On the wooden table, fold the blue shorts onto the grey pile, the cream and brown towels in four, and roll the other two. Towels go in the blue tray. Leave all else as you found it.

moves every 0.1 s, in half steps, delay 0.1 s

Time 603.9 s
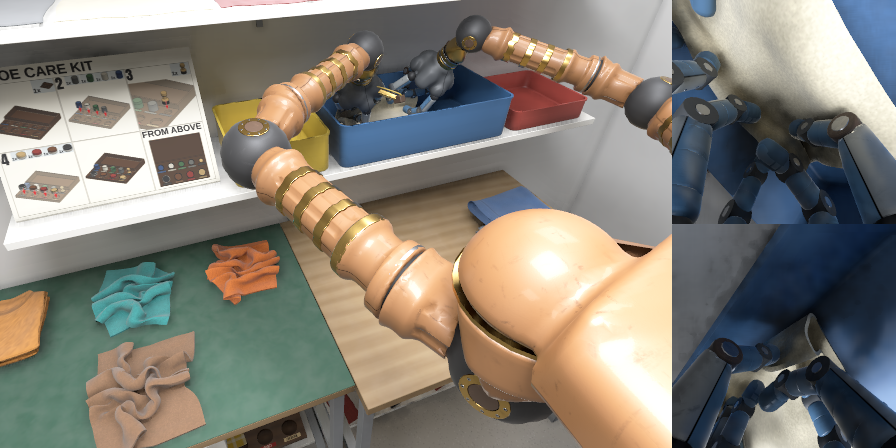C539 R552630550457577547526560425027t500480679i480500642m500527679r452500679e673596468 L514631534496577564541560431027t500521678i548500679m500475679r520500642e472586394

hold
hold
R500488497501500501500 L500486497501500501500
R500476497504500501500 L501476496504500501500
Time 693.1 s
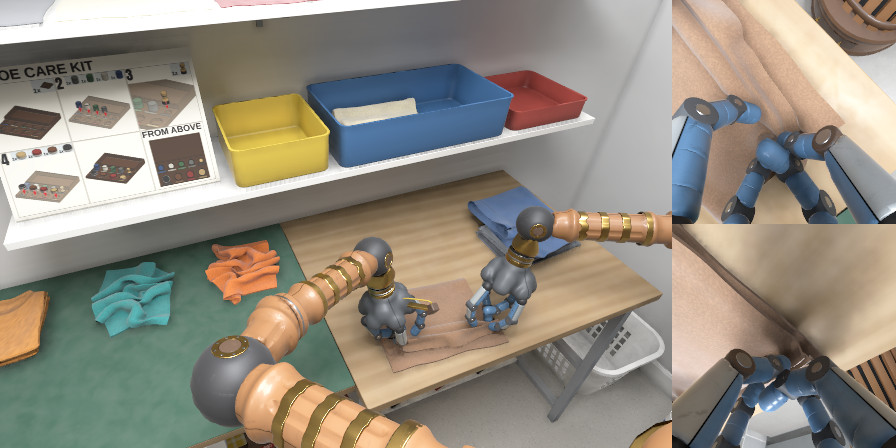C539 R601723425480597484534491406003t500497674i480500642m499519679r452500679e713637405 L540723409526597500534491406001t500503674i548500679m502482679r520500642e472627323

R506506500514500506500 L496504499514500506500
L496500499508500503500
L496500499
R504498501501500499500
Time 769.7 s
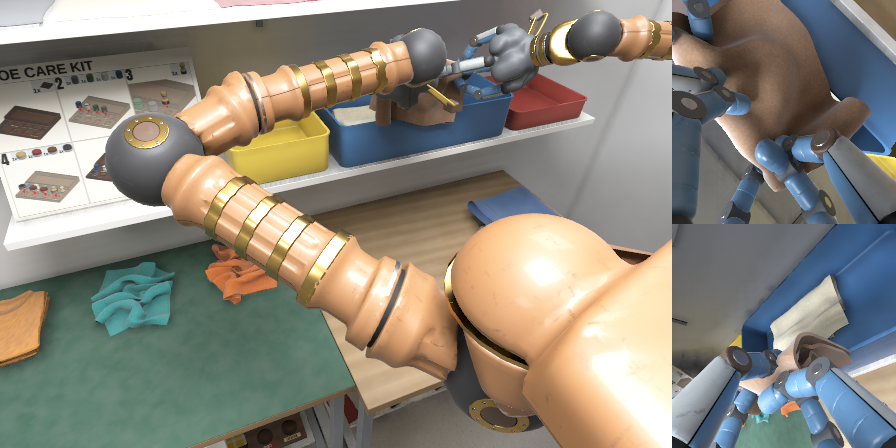C539 R572590496439545566517588455009t500489678i479501641m496518678r437500679e718568444 L534590482500545589516588455009t500498671i562500679m499470680r521500641e450568358

R490502538514500506500 L488504539514500503500e501532521
R488504537511500503500 L487506538510500502500e503528520
R487508538 L485508537506500503500
R485510537503502503500 L484508535504500501500
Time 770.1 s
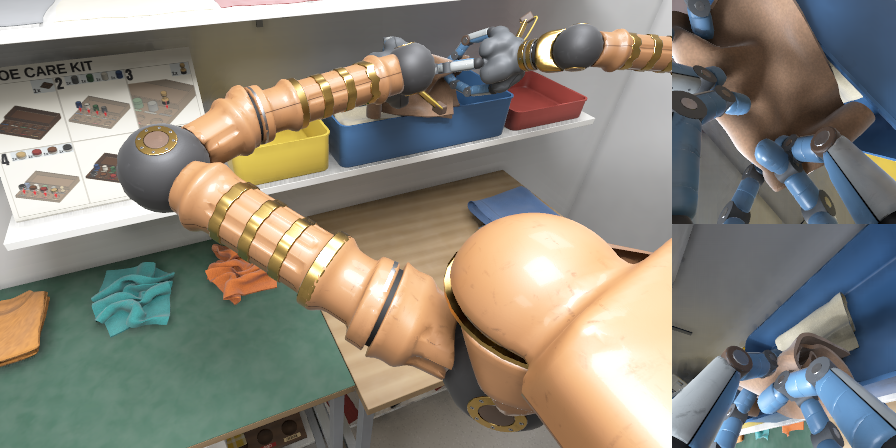C539 R569591506438537569514592463009t500489678i479501641m495518678r437500679e716575447 L531591492499538593514592463009t500498671i562500679m499470680r521500641e450573362

R487508535503502503500 L485510534
R493504521 L491504520503500500500
R499498504503500500500 L497498503
R502496493
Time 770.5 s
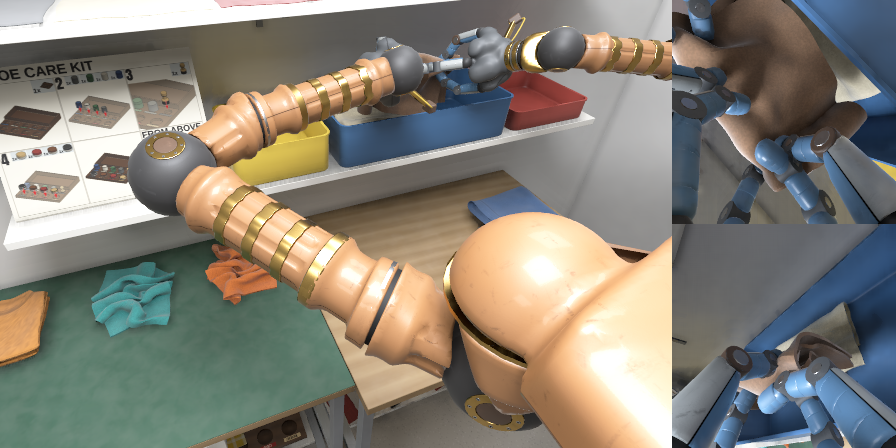C539 R566593514438536570513592464009t500489678i479501641m495518678r437500679e713578450 L528593500499536593513592464009t500498671i562500679m499470680r521500641e451577365

R502496493501500501500 L500496494
hold
hold
R500500500 L499500501
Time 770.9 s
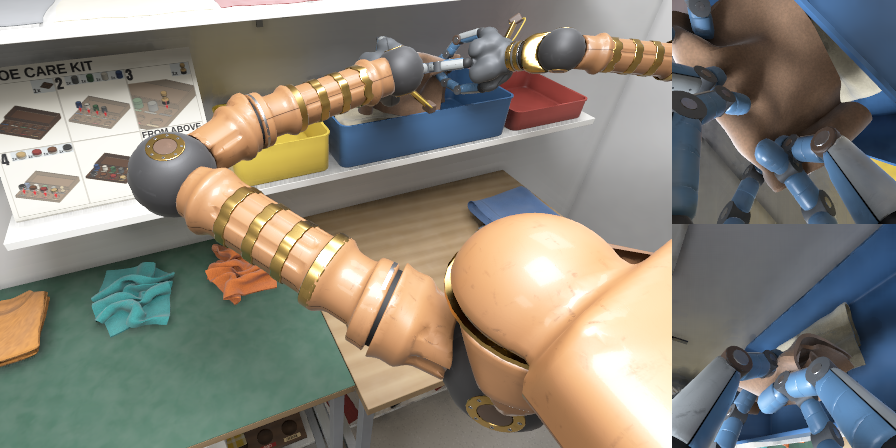C539 R566593513438535570513593465009t500489678i479501641m495518678r437500679e713578450 L528593499499536593513593465009t500498671i562500679m499470680r521500641e451577365

R500498500
L500498497
R500498497
L500498497
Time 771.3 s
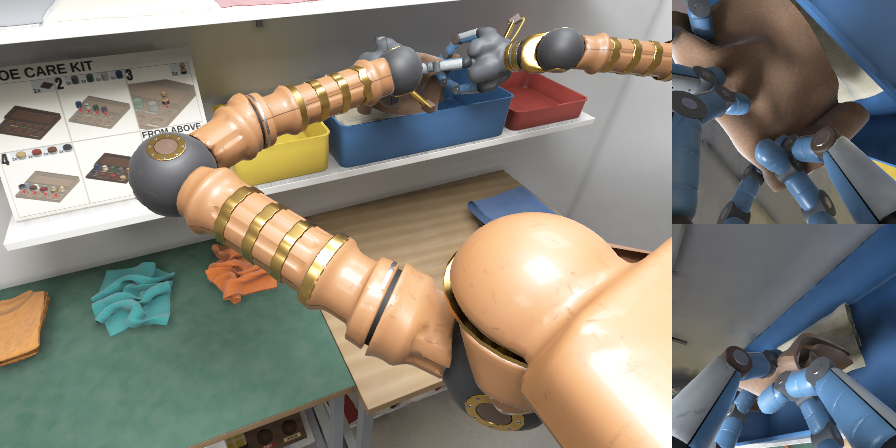C539 R566593514438535570513593465009t500489678i479501641m495518678r437500679e713578450 L528593500499536593513593465009t500498671i562500679m499470680r521500641e451578365

hold
hold
R497502506496500499500 L497502506496500499500e507492507
R493508518490500496500 L493508518490500496500e513484513
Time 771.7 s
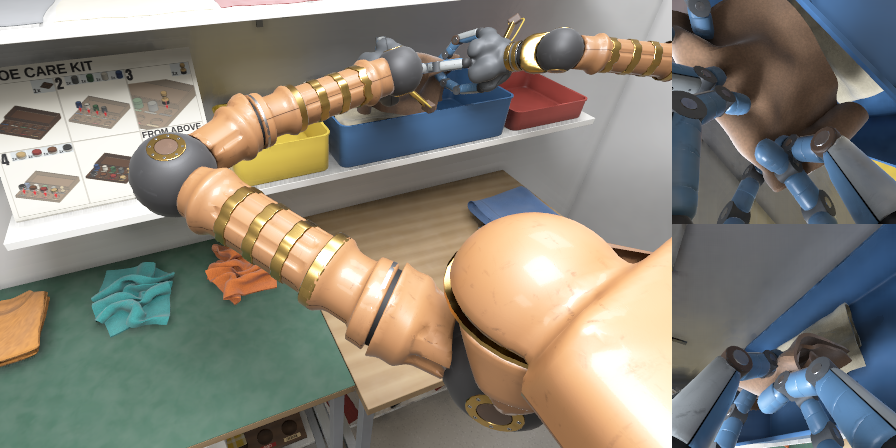C539 R566593514438535570513593465009t500489678i479501641m495518678r437500679e713578450 L528593500499536593513593465009t500498671i562500679m499470680r521500641e451578365

R490512530486500494500 L490512527486500494500e514486517
R488514531483500494500 L488514531483500494500
R490516527484500496500 L490516527483500494500
R493518521486500494500 L491518520486500494500
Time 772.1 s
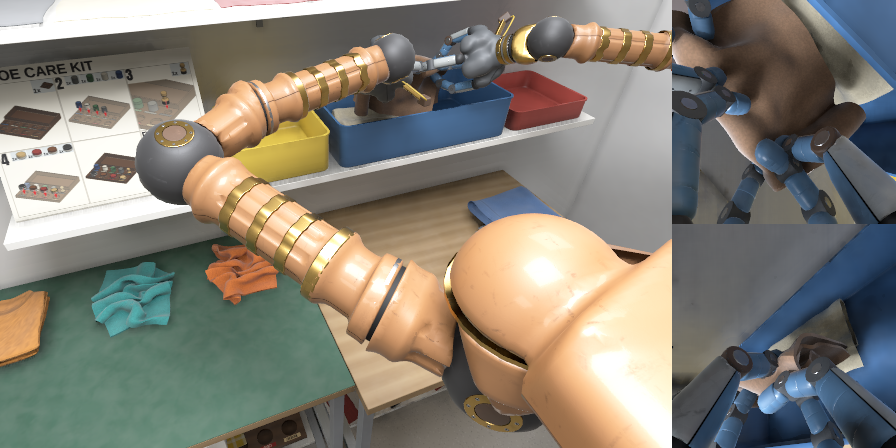C539 R564597520439545566517588455009t500490678i479501641m496519679r438500679e708574451 L526597506500545589516588455009t500498671i562500679m499470680r521500641e454574368

R494518517486500494500 L493518518486500494500
R494518517486500494500m504486493e472492511 L493520518486500494500
R494522517487500496500e472496511 L493520515487500496500
R494522514489502497500m504486493 L494522514489500497500
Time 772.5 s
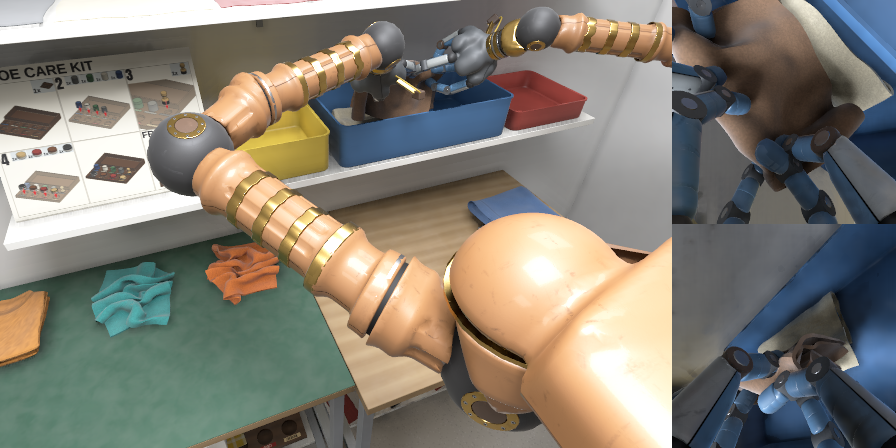C539 R562602525441555560521581445009t500491678i479501641m496520679r438500679e703571453 L524602511503555583520581445009t500499671i562500679m499470680r521500641e456574372

R496522513490502496500 L494522511489500497500
R497522511490500496500m504486493 L496522510490500496500e513502519
R497514506493500498500 L497516506492500497500e510504516
R500504500
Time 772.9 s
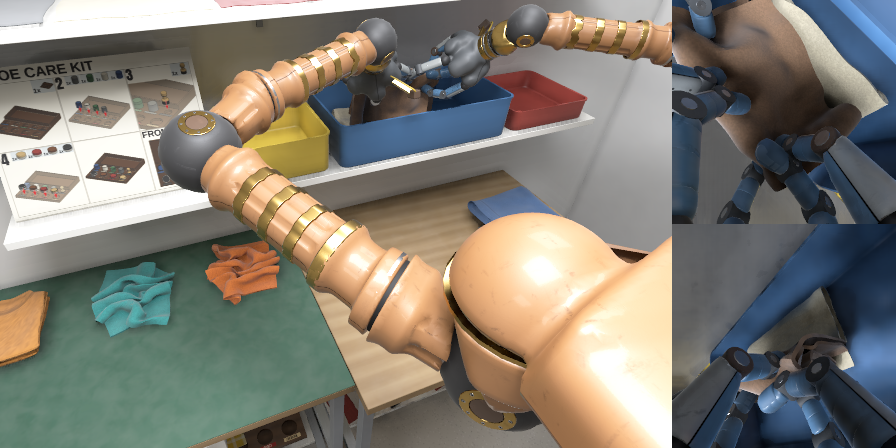C539 R561608528444562555523575438010t500492677i479500641m496521679r438500679e699572455 L523608515505562578523575438009t500499672i562500679m500471680r521500641e458574375

Rm503486493
hold
hold
Rm503486494
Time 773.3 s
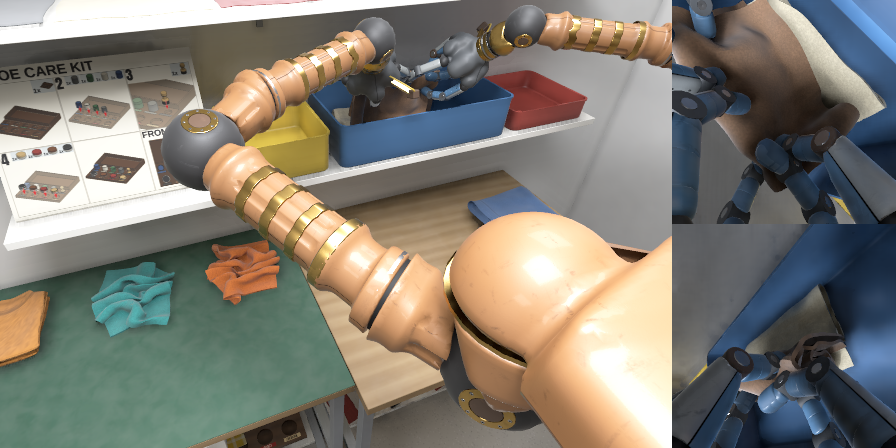C539 R561608529444562554523575437010t500492677i479500641m497521679r438500679e699572455 L523609515505564577523574437009t500499672i562500679m500471680r521500641e459575376

hold
hold
R499494504504498501500 L499492504506500500500
R497488511508496506500 L494488511510502502500
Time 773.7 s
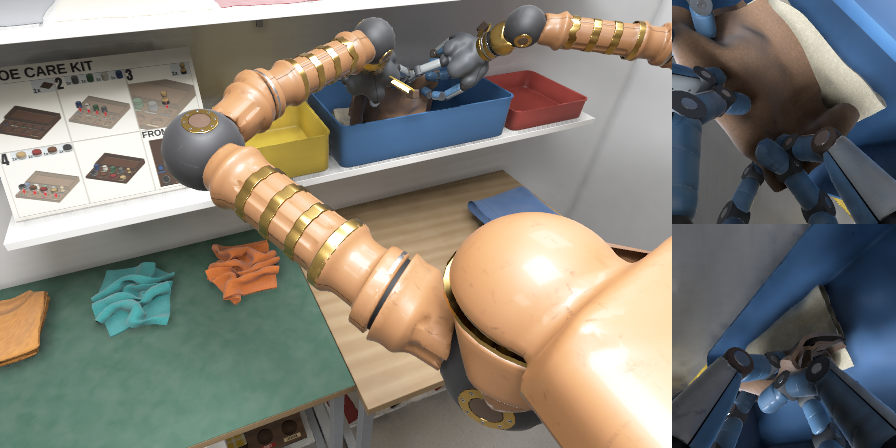C539 R561609529444562554523575437010t500492677i479500641m497522680r438500679e699572455 L523609515505564577523574437009t500499672i562500679m500471680r521500641e459575376

R496486516510496507500 L493486515511502503500
R497486517511498506500 L493486515514502503500
R496486516511498506500 L494486514514502503500
R494486517511496509500 L494486514513502502500
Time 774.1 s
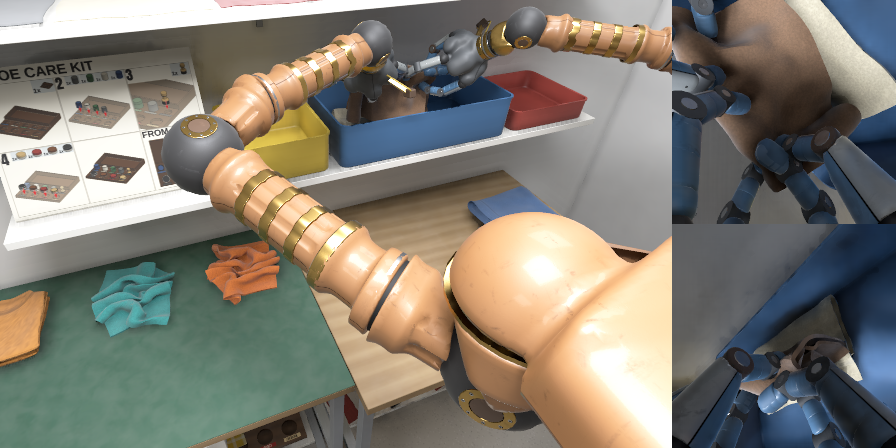C539 R560606533440557556521579443010t500492677i479500641m496522680r438500679e699575456 L521606519505557582521579443009t500499672i562500679m499471680r521500641e458577376

R494492520510498507500 L493490518510502502500e504514510
R495498524507498504500 L493498524507502502500e507510513
R494500525506498503500 L491500525507500502500e508510514
R491500525504498504500 L490500524506500500500e510518519
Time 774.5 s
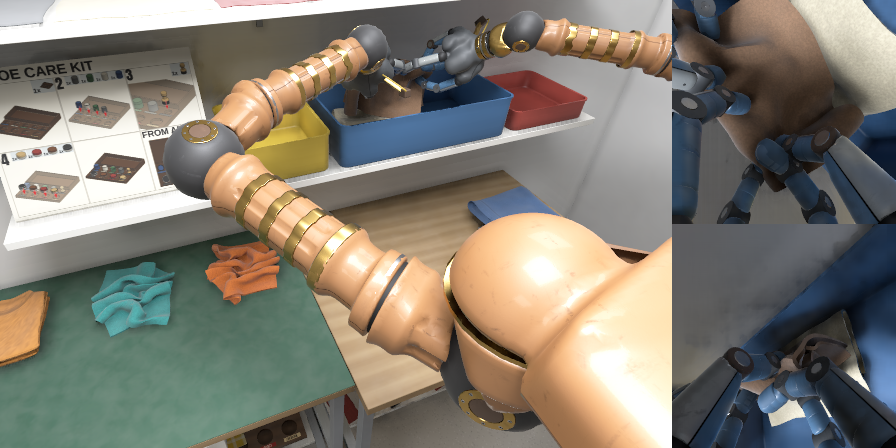C539 R558604538436550558519584449010t500492677i479500641m496522680r438500679e699578457 L520604524505552585518583448009t500499671i562500679m499471680r521500641e458579377

R491500525504498504500 L491500523506500500500e510520519
R493498524506498503500 L490498524506500500500e508514514
R494498523506498503500 L491500523506502500500
R494498523 L491500523504502501500
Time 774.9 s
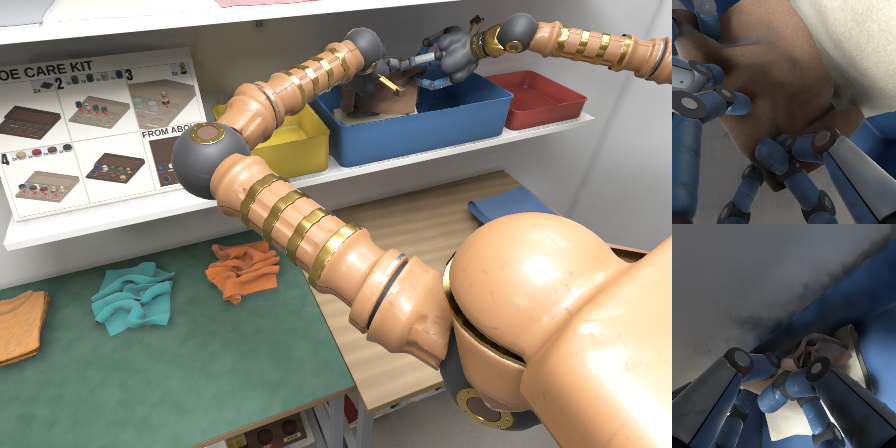C539 R556605544434547559518585451010t500492677i479500641m496522680r438500679e696581458 L518605530505549587518585451009t500499671i562500679m499470680r521500641e460581380

R496506516 L494506514500500500500
R497514506496500499500 L497512506496500499500
R497516500493500498500 L499514501494500497500
R499514499493500498500e483500505 L499514499493500496500
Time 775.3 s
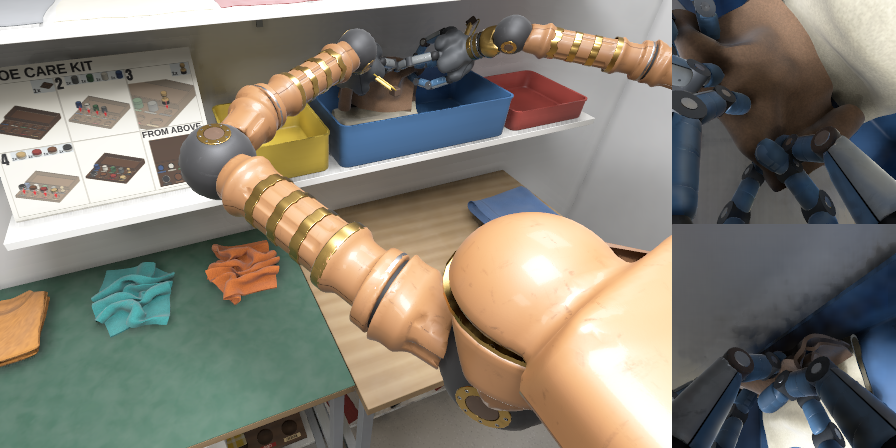C539 R554607549434548558518585451010t500492677i479500641m496522680r438500679e694583459 L516607534506549587518585450009t500499671i562500679m499470680r521500641e461583382

R506514489492500497500 L503514489494500497500
R510510476494502497500 L507510476494500497500
R512506469494502497500 L510506468493500498500e497492494
R509506469494500497500 L510506468493500498500
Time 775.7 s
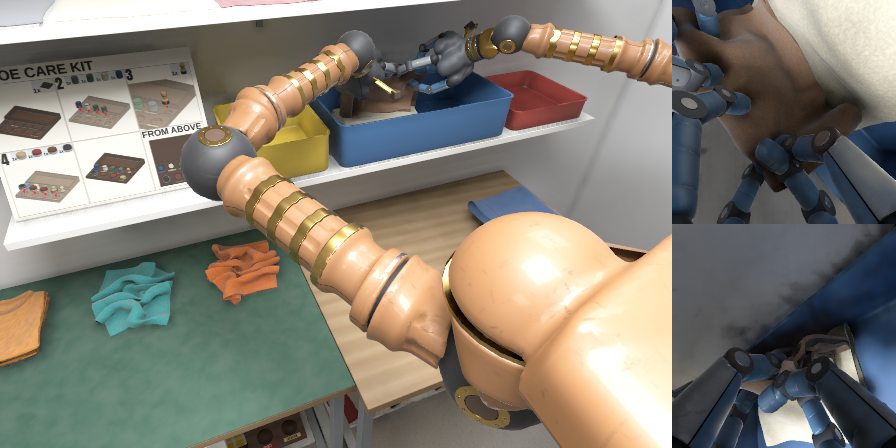C539 R555610547435552555520582446010t500493677i479500641m496522680r438500679e694582459 L517611533508553584520582446009t500499671i562500679m499470680r521500641e461583382

R506504480 L506504480
hold
hold
R500498497
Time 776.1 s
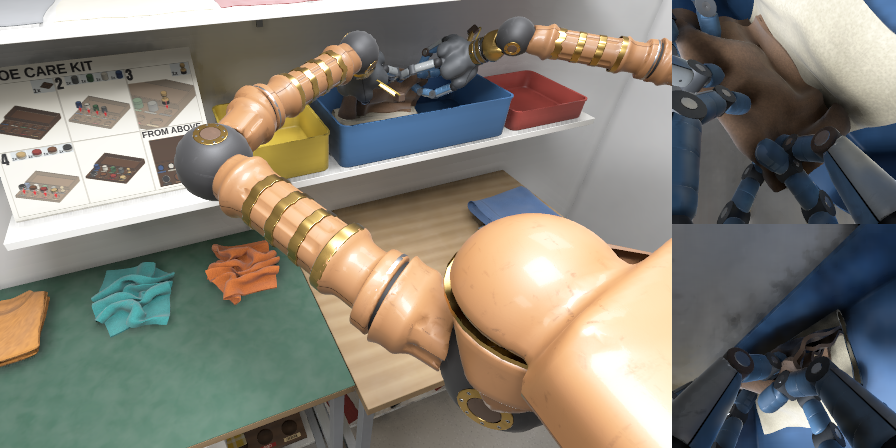C539 R557612543436554554521580444010t500493676i479500641m496522680r438500679e696581458 L518612528508556582520580444009t500499671i562501679m499470680r521500641e460582380

hold
hold
L502496493
R503496494 L502494493
